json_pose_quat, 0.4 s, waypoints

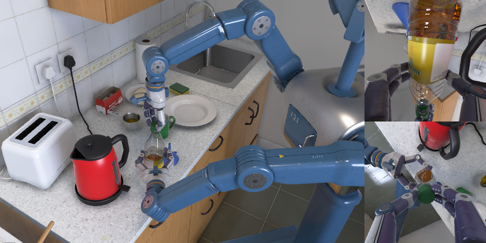R 606 -179 270, 1 0 -100, 28 -96 1, 26, tips 0 -21 145, 12 20 146, -12 24 147. L 609 -173 143, -18 -98 1, 98 -18 1, 64, tips 0 44 145, 12 -36 146, -12 -38 147. Camera 765 667 942, -23 -76 -61, -97 26 4
{"right": {"position": [0.606, -0.179, 0.270], "rotation": [0.002, 0.990, 0.144, 0.005], "gripper": 0.026, "thumb": [0.000, -0.021, 0.145], "index": [0.012, 0.020, 0.146], "middle": [-0.012, 0.024, 0.147]}, "left": {"position": [0.609, -0.173, 0.143], "rotation": [0.457, 0.544, 0.449, -0.542], "gripper": 0.064, "thumb": [0.000, 0.044, 0.145], "index": [0.012, -0.036, 0.146], "middle": [-0.012, -0.038, 0.147]}}

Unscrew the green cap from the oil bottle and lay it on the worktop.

{"right": {"position": [0.604, -0.181, 0.271], "rotation": [0.002, 0.837, 0.547, 0.000], "gripper": 0.011, "thumb": [0.000, 0.002, 0.135], "index": [0.012, 0.003, 0.140], "middle": [-0.012, 0.002, 0.139]}, "left": {"position": [0.608, -0.173, 0.143], "rotation": [0.455, 0.542, 0.450, -0.544], "gripper": 0.049, "thumb": [0.000, 0.019, 0.140], "index": [0.012, -0.014, 0.142], "middle": [-0.012, -0.016, 0.142]}}
